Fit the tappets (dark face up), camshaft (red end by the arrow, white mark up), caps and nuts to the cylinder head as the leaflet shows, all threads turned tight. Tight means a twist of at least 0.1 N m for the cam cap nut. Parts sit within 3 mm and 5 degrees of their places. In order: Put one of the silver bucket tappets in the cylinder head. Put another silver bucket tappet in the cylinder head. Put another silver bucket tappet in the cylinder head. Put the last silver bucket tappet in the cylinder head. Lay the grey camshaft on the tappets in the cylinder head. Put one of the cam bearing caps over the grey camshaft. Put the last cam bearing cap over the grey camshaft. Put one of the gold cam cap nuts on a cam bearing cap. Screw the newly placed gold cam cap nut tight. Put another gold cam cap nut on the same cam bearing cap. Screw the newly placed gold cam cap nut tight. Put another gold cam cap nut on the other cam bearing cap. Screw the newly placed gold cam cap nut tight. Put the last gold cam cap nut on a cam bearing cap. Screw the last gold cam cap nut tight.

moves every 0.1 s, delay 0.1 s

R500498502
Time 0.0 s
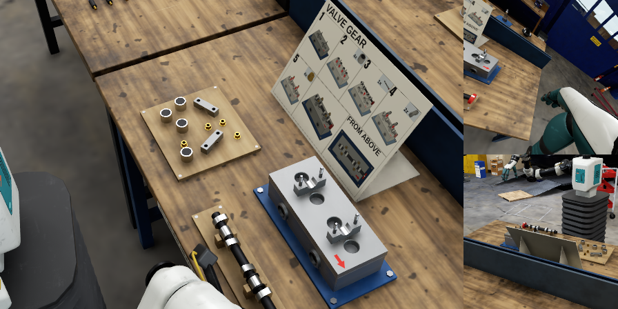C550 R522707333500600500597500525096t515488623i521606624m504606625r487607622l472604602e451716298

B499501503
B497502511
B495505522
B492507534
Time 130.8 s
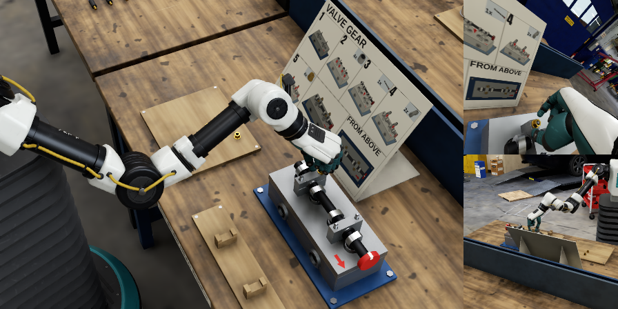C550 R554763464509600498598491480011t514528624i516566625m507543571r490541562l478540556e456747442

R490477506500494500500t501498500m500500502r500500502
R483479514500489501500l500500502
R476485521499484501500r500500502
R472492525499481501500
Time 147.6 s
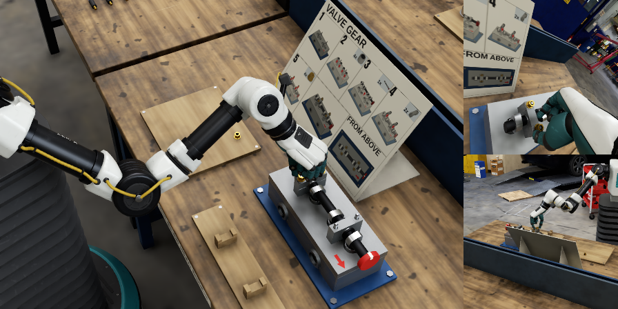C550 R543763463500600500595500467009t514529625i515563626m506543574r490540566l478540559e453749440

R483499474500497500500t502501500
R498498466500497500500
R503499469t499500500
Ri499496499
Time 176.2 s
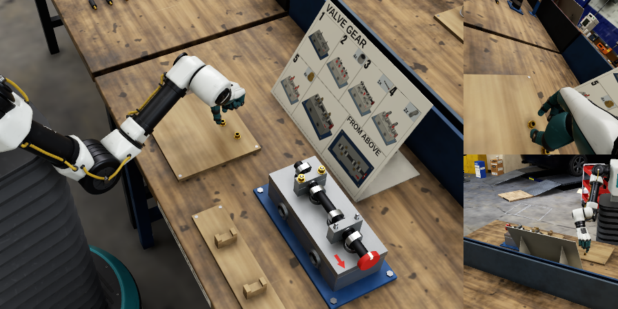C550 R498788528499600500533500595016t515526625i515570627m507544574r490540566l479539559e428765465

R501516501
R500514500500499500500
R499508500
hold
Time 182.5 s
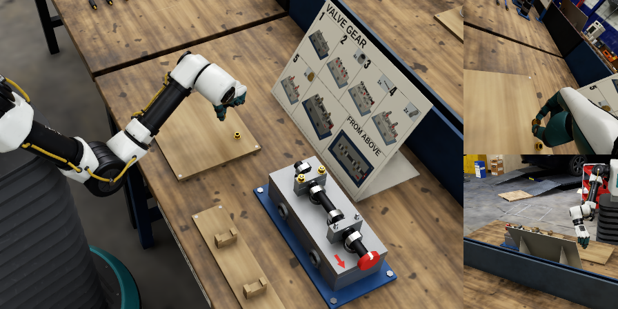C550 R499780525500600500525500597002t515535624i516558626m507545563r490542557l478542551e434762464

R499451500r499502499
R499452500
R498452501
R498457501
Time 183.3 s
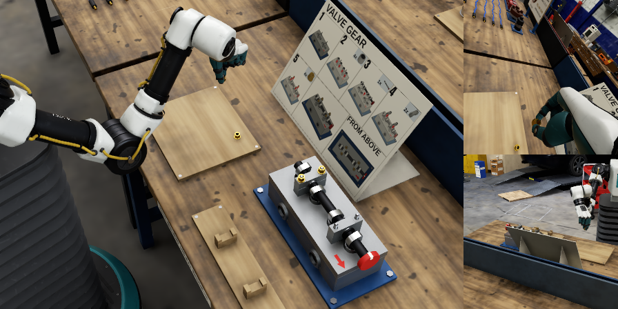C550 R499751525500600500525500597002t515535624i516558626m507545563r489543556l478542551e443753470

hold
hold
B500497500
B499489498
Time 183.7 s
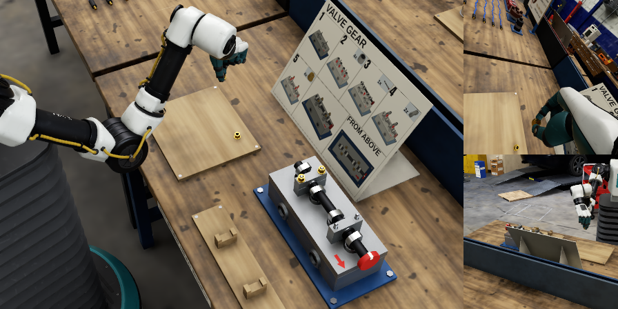C550 R499750525500600500525500597002t515535624i516558626m507545563r489543556l478542551e444752470

B498478495
B497467493
B496460492
B495456491
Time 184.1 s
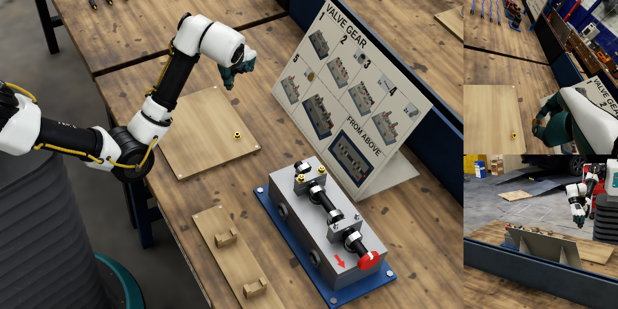C550 R507750513500600500526500596002t515535624i516558626m507545563r489543556l478542551e451753458

B495458491
B496464492
B497472494
B499484497
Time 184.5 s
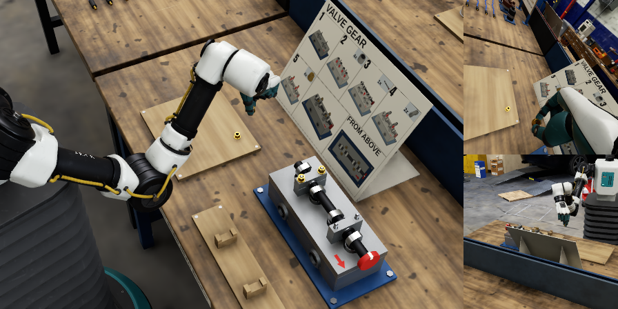C550 R517751496500600500528500596002t515535624i516558626m507545563r489543556l478542551e458753446

hold
hold
hold
hold
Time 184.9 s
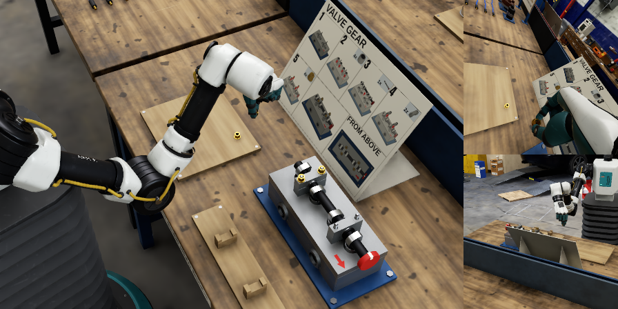C550 R517750496500600500529500596002t515535624i516558626m507545563r489543556l478542551e460752444

hold
hold
hold
hold
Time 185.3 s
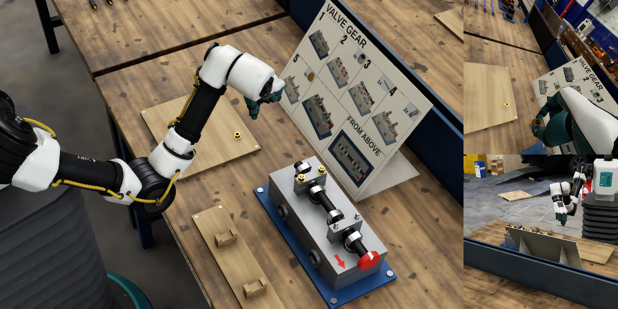C550 R518751494500600500529500596002t515535624i516558626m507545563r489543556l478542551e460753442

hold
hold
hold
R500491498500501500500
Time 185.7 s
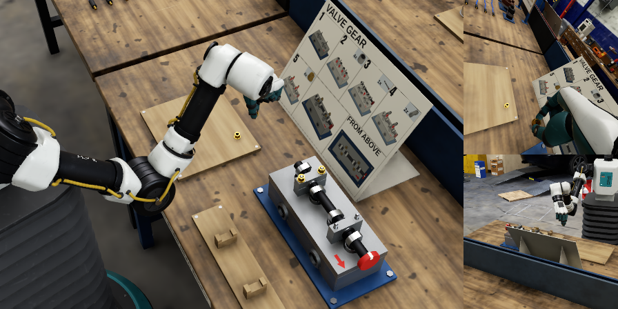C550 R518750495500600500529500596002t515535624i516558626m507545563r489543556l478542551e460752443

R502484496500502500500
R508483489500507500500
R515488480500512500500
R523496471500517500500
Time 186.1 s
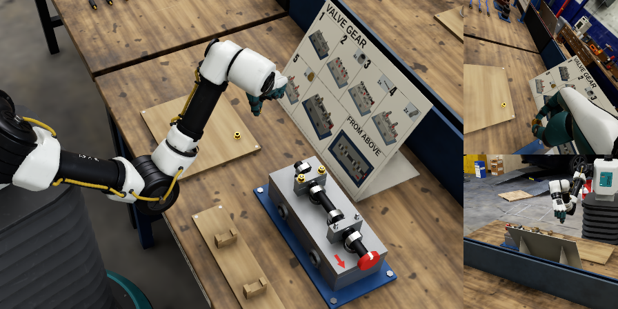C550 R521746491500600500536500593002t515535624i516558626m507545563r489543556l478542551e463750440

R527501466500520499500
R529505463500521500500t503512497
R528506464500521500500
R529506464500521500500
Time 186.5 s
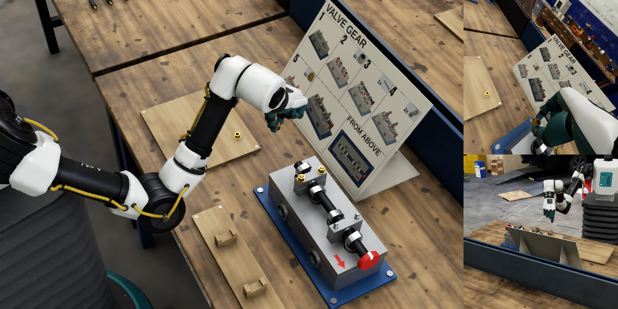C550 R532748477499600500560500580002t516535624i516558626m507545563r489543556l478542551e467750427

R529505465500521499500
R529504464500522499500
R529505464500522499500
R529506463500522499500
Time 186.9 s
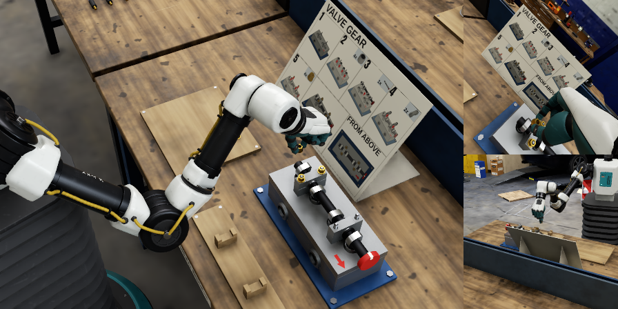C550 R544750464500600500580500560002t517535625i516558626m507545563r489543556l478542551e469749417

R529505464499521499500
R528505464499521500500
R528505465500521500500t500512496
R528505464500521499500
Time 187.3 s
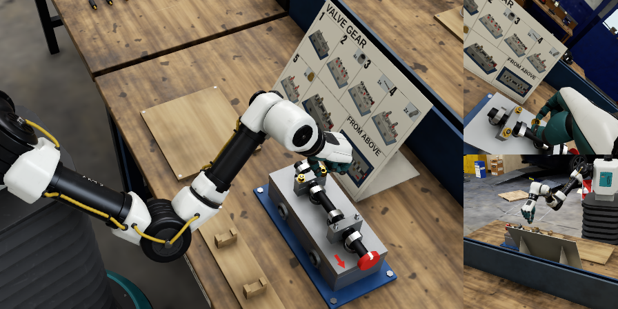C550 R556753450499600500594501535002t517535625i516558626m507545563r489543556l478542551e472746411

R529505464500521499500
R528504465499521499500
R525505469500519500500
R517508478500513499500
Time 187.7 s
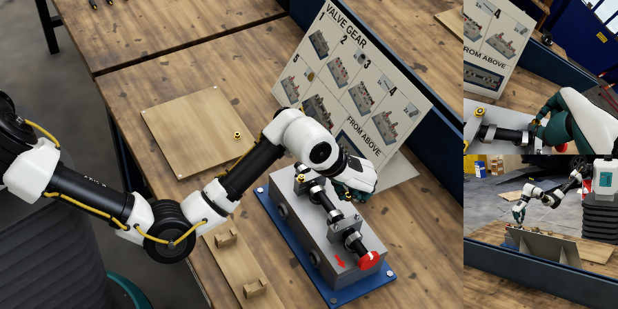C550 R567756436499600501600501509002t516535624i516558626m507545563r489543556l478542551e475742410

R508510488499507499500
R501508496499503499500
hold
hold
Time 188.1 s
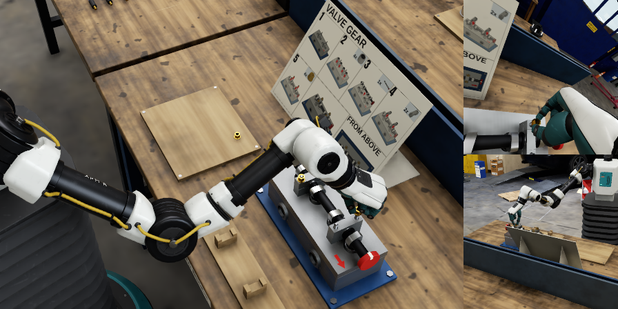C550 R570759433500600500600500502002t516535624i516558626m507545563r489543556l478542551e474742410

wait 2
R499498500
R499499499
R499500499
R499502499
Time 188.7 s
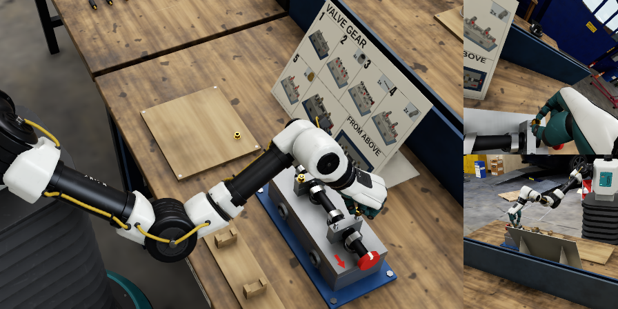C550 R570759433500600500600500502002t516535624i516558626m507545563r489543556l478542551e474742410

R499503500
R499503501
R498503501
R498504500
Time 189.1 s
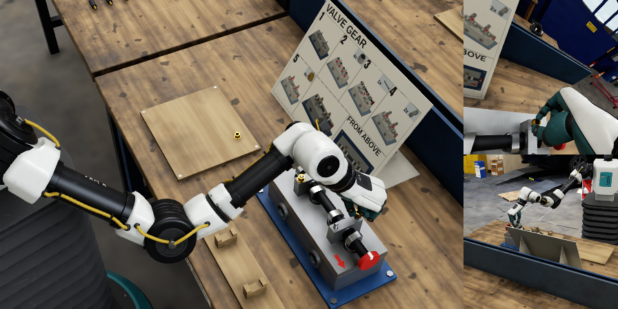C550 R570762433500600500600500502002t516535624i516558626m507545563r489543556l478542551e474743410

R498503500
hold
hold
R499499500500508500500
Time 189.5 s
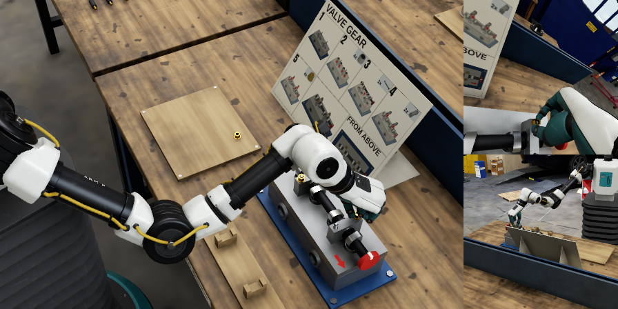C550 R570763433500600500600500502002t516535624i516558626m507545563r489543556l478542551e474743410

R499499500500515500500
R499499500500520500500
R498499500500521500500
R498499500500521500500
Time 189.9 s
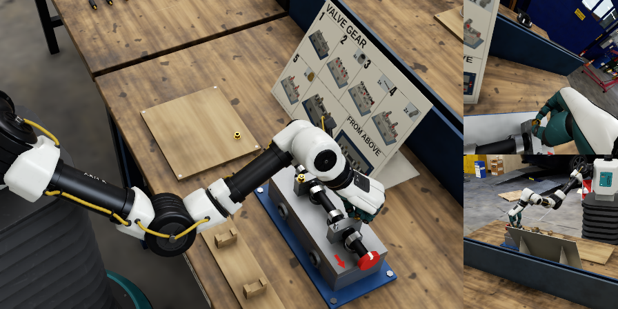C550 R570763433500600500599500483002t515534624i516557625m507545563r489543556l478542551e474744414

R498499500500521500500
R498499500499521500500
R498498500499520500500t502509497i501492497
R498499500499513500500t500503499i500497499
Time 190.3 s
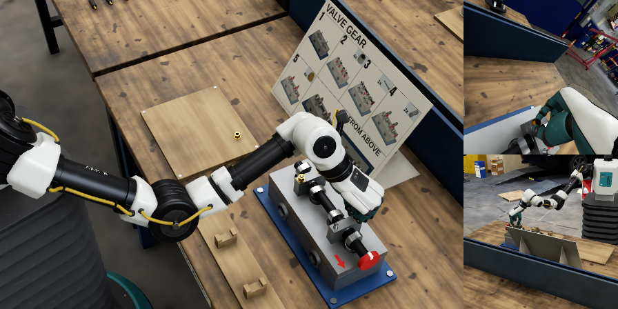C550 R570763433500600500589500454002t515535624i516557625m507545563r489543556l478542551e475742423

Rt500499500i500501500
R498498500500501500500t500497500i500503500
Rt501496500i500504500
R499498500t500497500
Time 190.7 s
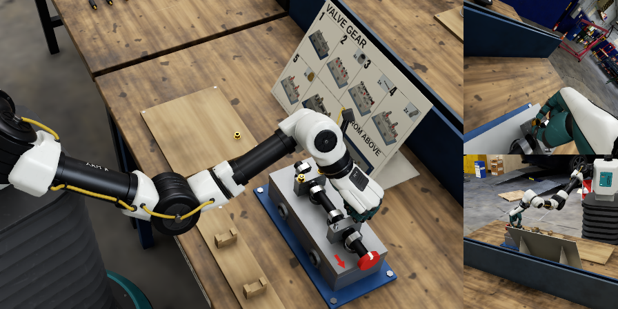C550 R570763433500600500586500449006t515532624i516560625m507545563r489543556l478542551e475742424

Ri499503500m500500502r500499502l500499501
Rm500498504r500498504l501499504
R497498499m500499504r501496505l500499503
R492498490m499499507r500498506l501499505
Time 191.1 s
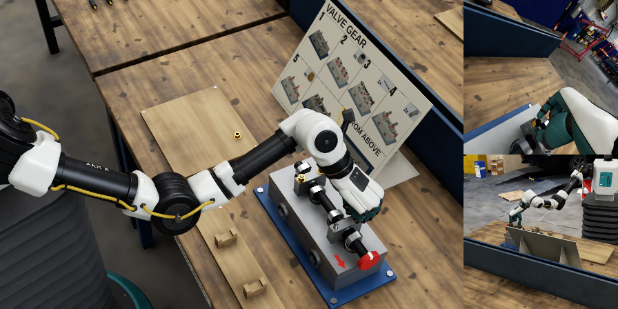C550 R570763433500600500586500450009t515530624i515563625m507544566r490542558l478540553e475742424

R490498483r500500504
R503498490500499500500t500501500m499501504r500501503l500500503
R519498505500498500500m500500502r500500502l500500502
R517497524500497500500m500500502r500500502
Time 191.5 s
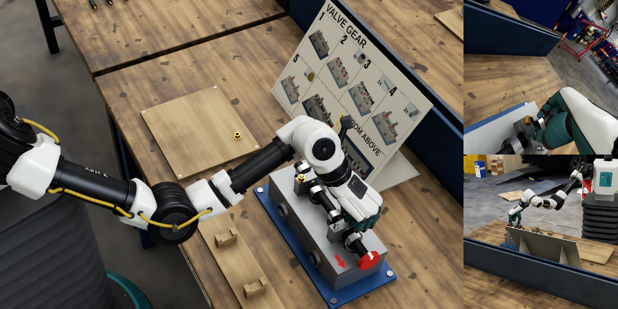C550 R571763429500600500587500451009t514530624i515564626m506544572r490541564l478540558e476741422

R502498532500497500500m500500502r500500502
R484498523500496499500t509504500m500500502l501500501
R474498502500497499500t509505500
R480499477500497500500t502501500
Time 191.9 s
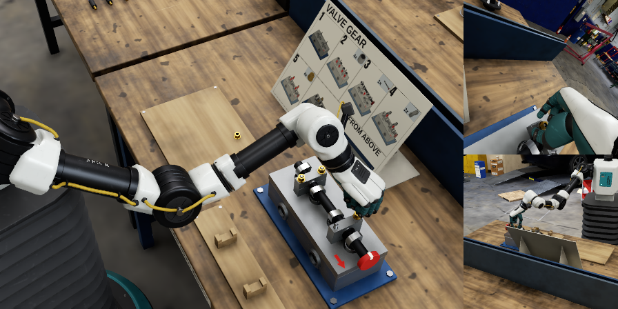C550 R568763437500600500589500455008t515530624i515564626m506543574r490541566l479540559e474743425

R495498468500497500500l500499501
R512499475499497501500i499494499
R523497500500497500500t499500500
R516497524500497500500i500499500
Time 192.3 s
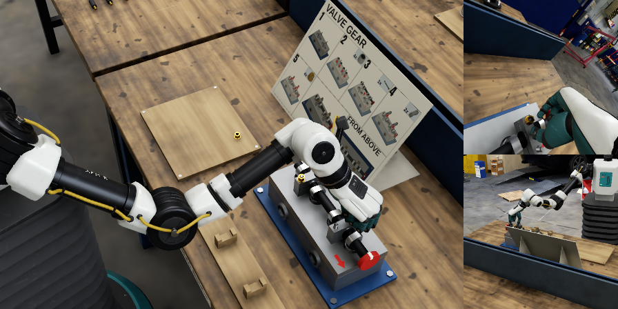C550 R570763429500600500591500458008t516531625i515563626m506543574r490541566l479539560e474744418

R500498534500497500500
R482498523501497499500t508503500
R474498501500497499500t510505500
R481499476500497500500t502501500
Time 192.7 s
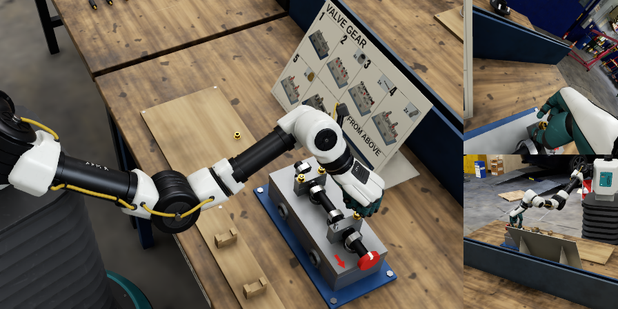C550 R568763437500600500593500462008t516530625i515563626m506543574r490541566l479539560e473744423

R498498467500496500500
R514499476499498501500
R523498502500497500500t499500500
R514497527500497500500
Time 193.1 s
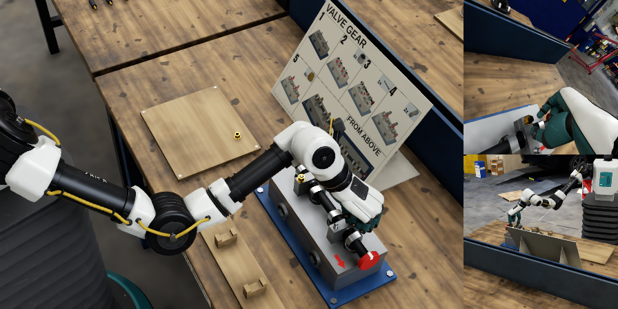C550 R570763428500600500594500466008t516530625i515564626m506543574r490541566l479539560e473744415

R497498535500497500500
R480498521500497499500
R474498498500497499500t509505500
R484499475500497500500t502501500
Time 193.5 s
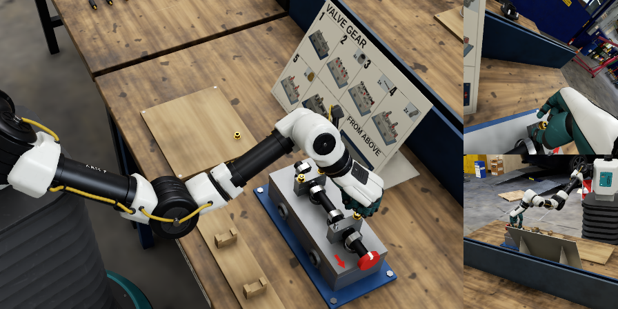C550 R568763437501600500596499470009t515530625i516564626m506543574r490541566l479539560e473745420

R501497468500497501500
R516498478499497501500
R522497504500497500500
R512498528500497500500
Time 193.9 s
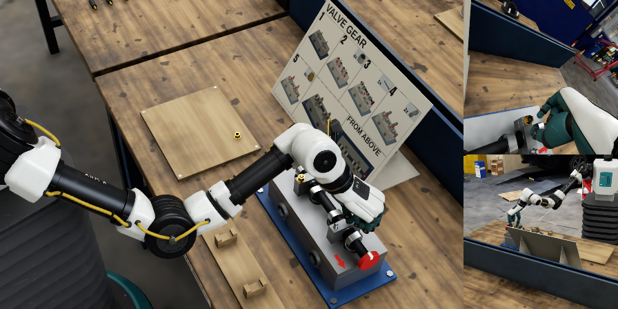C550 R572763429500600500597500475008t516530625i515563626m506543574r490541566l479539560e475742416

R495498535500497500500
R479498520501496499500t507503500
R474498495500497499500t508505499
R486499473500497500500t501501500
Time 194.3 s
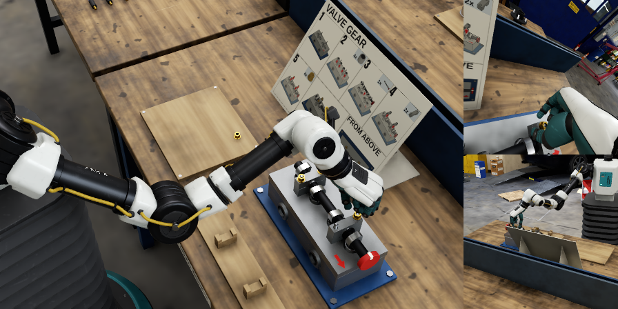C550 R567763437500600500598500479008t516530625i515563626m506543574r490541566l479539560e472745417

R503498468500497500500
R518499480499498501500
R522498506500497500500t499500500
R510497529500496500500
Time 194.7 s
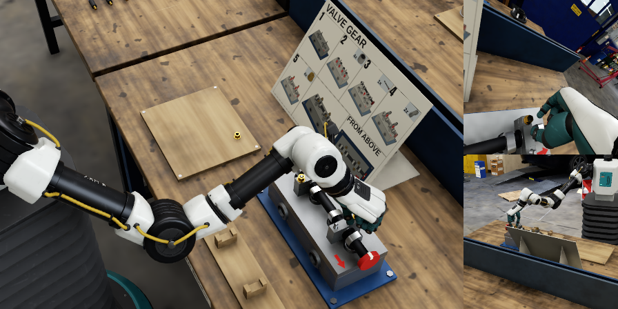C550 R572763430500600500599500483009t515530625i515563626m506543574r490541566l479539560e475742414

R492497534500496500500
R477498518501497499500t507503500
R475498493500497499500t509505499
R488499472500497500500t502502500
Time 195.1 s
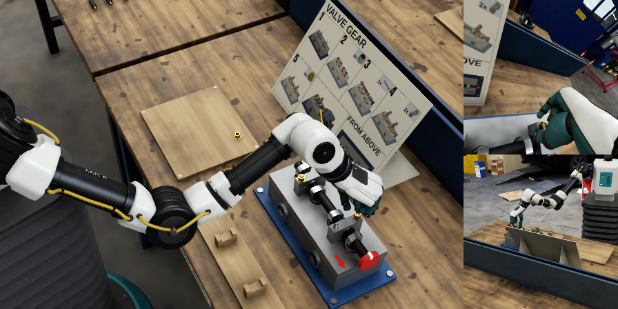C550 R568763437500600500599500487009t515530625i515563626m506543574r490541566l479539560e474744418

R506498468500497500500
R519499482499498501500
R521497509500497500500t499499500
R507497531500496500500
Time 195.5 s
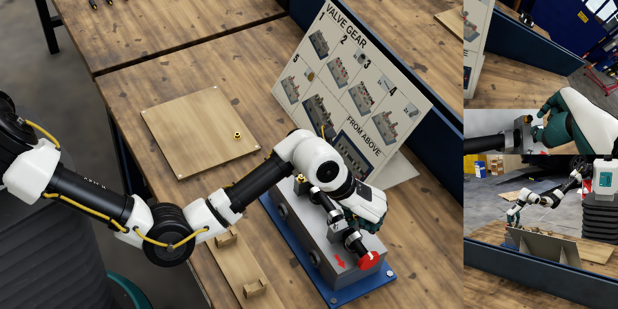C550 R572763430500600500600500492008t516531625i515563626m506543574r490541566l479539560e475742412

R489497533
R476497516500497499500t507502500
R476498491500497499500t507505499
R491499471500496500500t502502500
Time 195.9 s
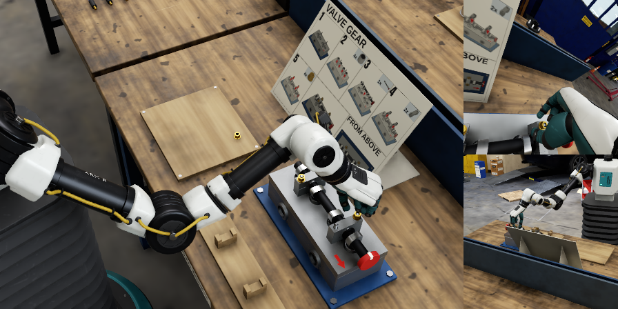C550 R568763437500600500600500496009t515529625i515563626m506543574r490541566l479539560e473744416

R507498467t500501500
R510499472499499501500t499500500
hold
hold
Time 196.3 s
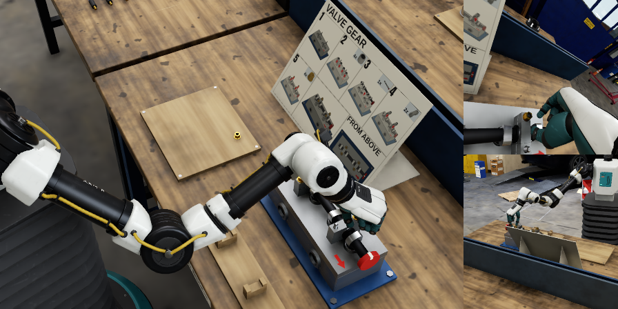C550 R570763426500600500600500499008t515531624i515563626m506543574r490541566l479539560e473743404

R499497503
hold
hold
R509499511500499500500
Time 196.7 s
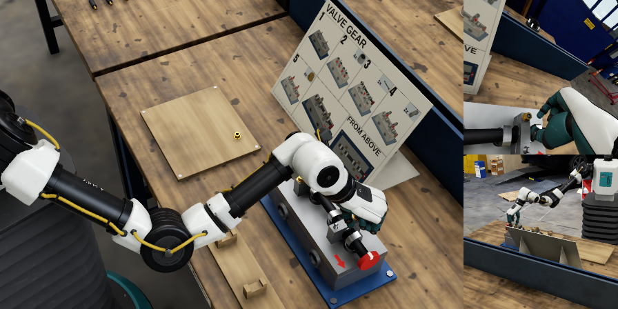C550 R570763427500600500600500499008t515531624i515563626m506543574r490541566l479539560e473743405

R515499523500498500500
R505499534500497500500
R486498530500497500500t501500500
R475498513501497499500t509504500
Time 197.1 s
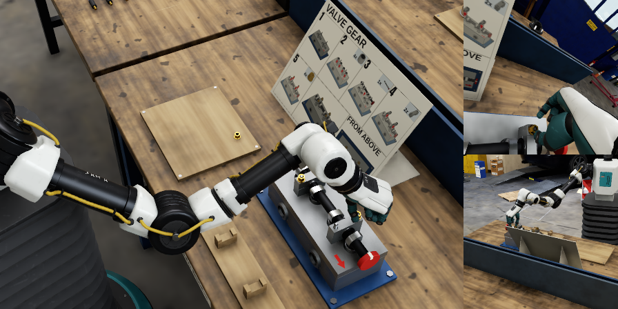C550 R571763436499600500600501502013t509526625i515563626m506543574r490541566l479539560e475742415

R476498489500497499500t508505500
R493498471500497500500t502502500
R511498470t499500500
R522499486499498501500
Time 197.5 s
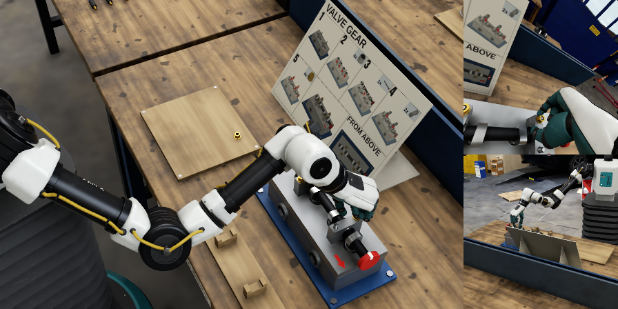C550 R568763431500600500600500506009t516531625i516566626m506543574r490541566l479539560e473744405

R520498512
R502497531500497500500
R484497530500497499500
R474497512501497499500t508503500
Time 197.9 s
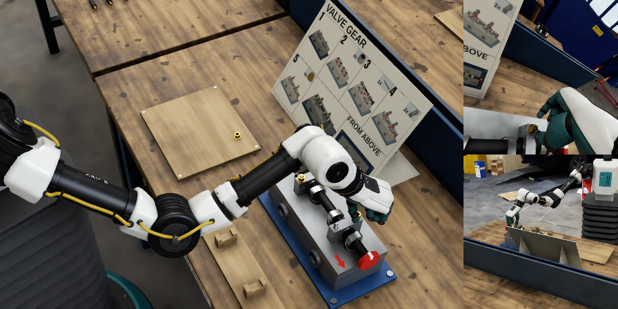C550 R572763434499600499600501509012t506526624i515563626m506543574r490541566l479539560e476741412

R477498487500497499500t508505500
R495498470500497500500t502502500
R513499471500497501500
R523499488499498501500t499500500
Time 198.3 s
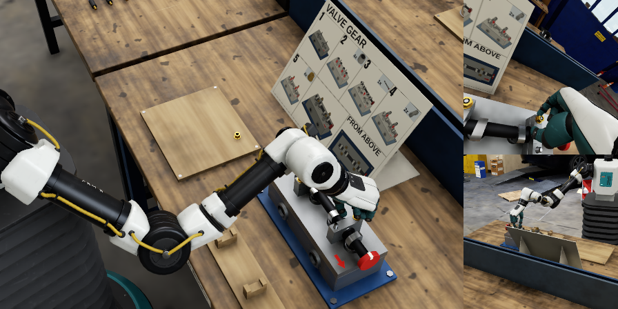C550 R569763431500600500599500514009t516531625i515566626m506543574r490541566l479539560e473743403

R519498515500498500500
R500497532500497500500
R482497529500497499500
R473498510501497499500t508503500
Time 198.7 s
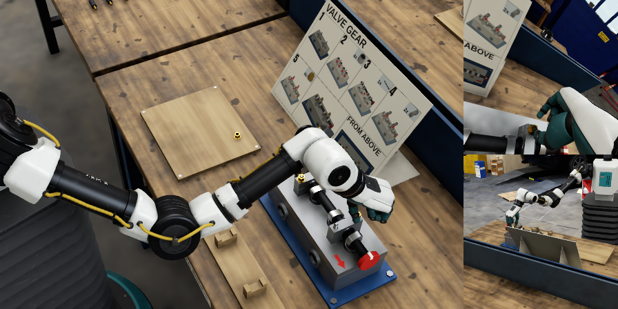C550 R571763436499600500598501517013t509526625i515563626m506543574r490541566l479539560e475742411

R478498486500498499500t508505499
R497498470500498500500t502501500
R515498473500497501500
R523499490499498501500t499500500
